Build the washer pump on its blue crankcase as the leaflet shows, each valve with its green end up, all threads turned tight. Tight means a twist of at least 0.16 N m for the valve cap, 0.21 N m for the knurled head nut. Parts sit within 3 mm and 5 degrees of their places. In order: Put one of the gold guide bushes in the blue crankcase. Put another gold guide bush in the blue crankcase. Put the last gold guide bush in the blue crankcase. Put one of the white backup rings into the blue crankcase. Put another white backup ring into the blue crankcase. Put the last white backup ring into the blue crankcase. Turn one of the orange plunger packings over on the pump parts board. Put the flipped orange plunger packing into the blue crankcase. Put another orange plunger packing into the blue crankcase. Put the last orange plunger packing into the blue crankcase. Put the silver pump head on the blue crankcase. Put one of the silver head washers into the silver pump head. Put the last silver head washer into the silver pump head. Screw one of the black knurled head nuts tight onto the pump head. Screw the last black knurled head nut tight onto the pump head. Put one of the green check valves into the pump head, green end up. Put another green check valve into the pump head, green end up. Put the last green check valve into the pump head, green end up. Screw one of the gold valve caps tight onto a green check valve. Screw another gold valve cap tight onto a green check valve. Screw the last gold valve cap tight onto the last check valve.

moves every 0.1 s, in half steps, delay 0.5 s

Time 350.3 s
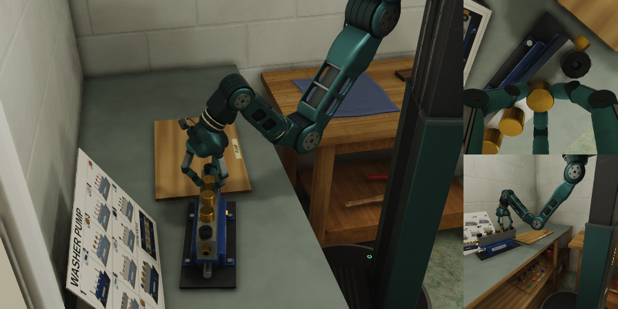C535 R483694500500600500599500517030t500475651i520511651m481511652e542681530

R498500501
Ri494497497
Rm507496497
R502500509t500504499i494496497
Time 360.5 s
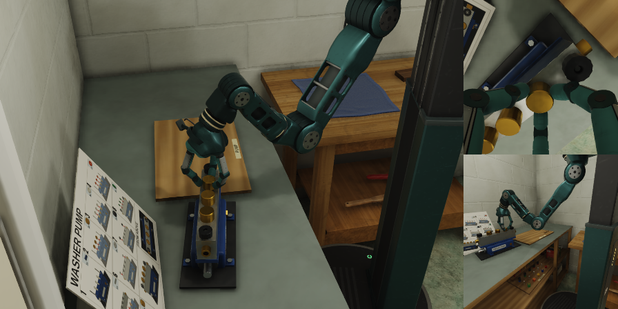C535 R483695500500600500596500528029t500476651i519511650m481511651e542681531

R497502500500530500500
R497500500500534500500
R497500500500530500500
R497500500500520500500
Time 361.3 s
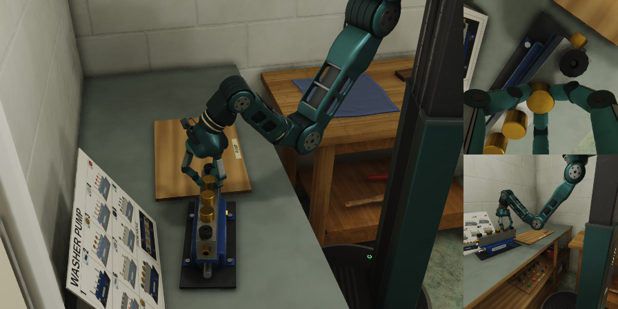C535 R483695500500600500600500507025t500479650i518510650m482510651e542681529

hold
R500500500500514500500
R500500500500524500500
R500500500500518500500i465481473m536481472
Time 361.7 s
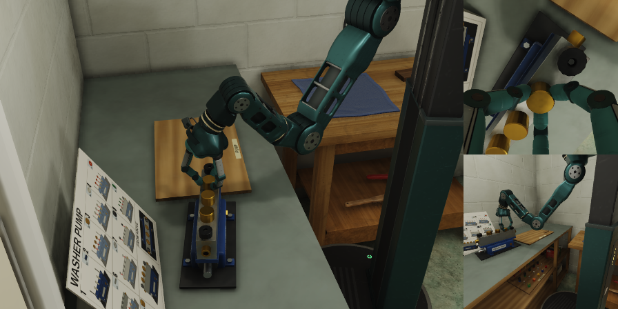C535 R483695500501600500600499508025t500479650i518510650m482510651e542681529

R500500500500510500500t500527485i465481474m536481472
Ri465481473m536481472
Ri465481473m536481472
Rt500521489i472485481m529485481
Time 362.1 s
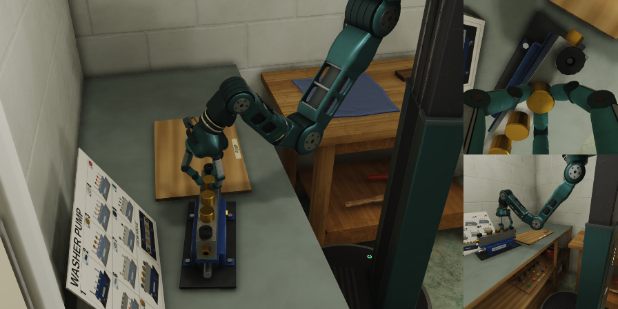C535 R483695500501600500600499501026t500479650i518511650m482510651e542680528

Rt500507497i489494495m511494495
R500498500t500499500i500500501m500500501
R498494501t500499500i501500500m499501500
R498492501t500499500i501500500m498501500
R498494501t500500499i500500499
R500496500
Rm501499499
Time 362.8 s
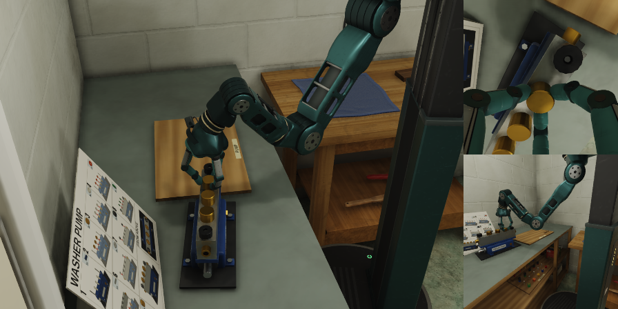C535 R483695500501600500600499499027t500477651i519511651m482510651e542680528

hold
Rm502499499
R500494500i499499499e500494500
R500482500m502499499e500482500
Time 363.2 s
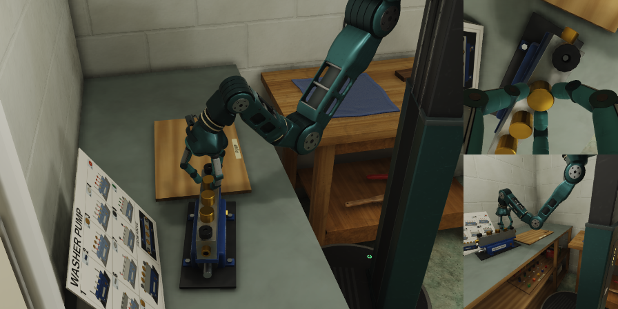C535 R483694500501600500600499496032t500475651i521512651m479512652e541680528

R500468500e500468500
R500458500t500500501i501500501m499501500e500460500
R500450500t500499501i503502501m496502501e496454498
R500448500t500498502i503502502m496503502e496454498
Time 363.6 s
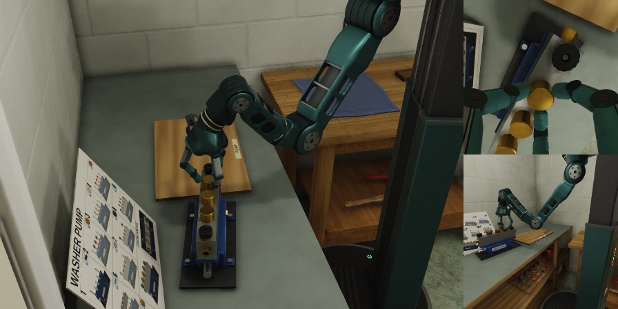C535 R483693500501600500600499496032t500475650i521512651m480512651e541679528

R500454500t500497501i503502501e499456498
R500456500i502501501m498501501e500458500
R500458500e500458500
R500458500m499501500e500458500
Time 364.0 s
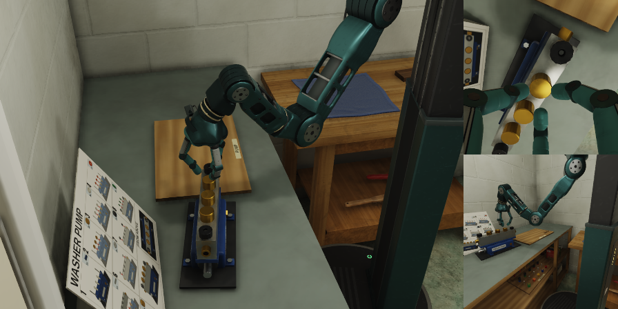C535 R483683500500600500600500496033t500475651i522512651m479512651e541671527

R500460500e500460500
R500462500e501462502
R500462500e501462502
R500462500e501460502
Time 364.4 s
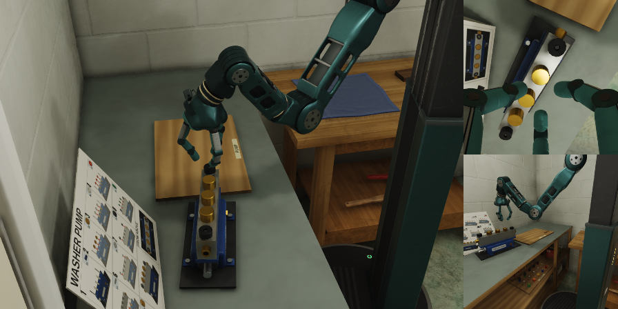C535 R483673500500600500600500496038t500472652i524514652m476514652e540661527

R500458500e500458500
R501458502e500458500
R501458502e500460500
R500466500e501462502
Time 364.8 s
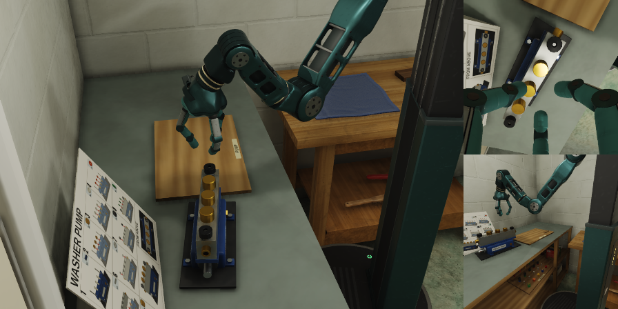C535 R483665500500600500600500496039t500472652i524514652m476514652e540653527

R500476500e505468503
Re505482503
R500498500
hold
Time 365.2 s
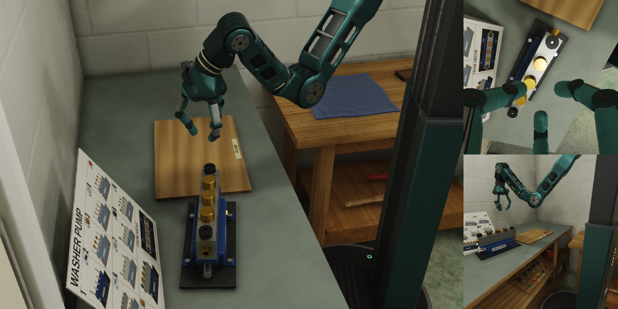C535 R483656500501600500600499496039t500472652i524514652m476514652e540643527

hold
hold
R504504505500506500500
R509512511500514500500
